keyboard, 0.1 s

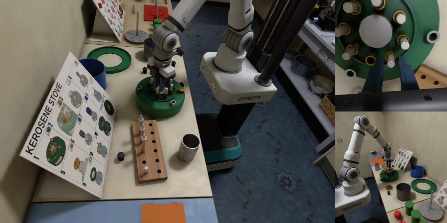R 39 595 681, 0 100 0, 69 0 -73, 22. Base. Camera 722, 9 73 67, 99 -13 0

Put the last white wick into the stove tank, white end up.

> a1 r6 s8 z4
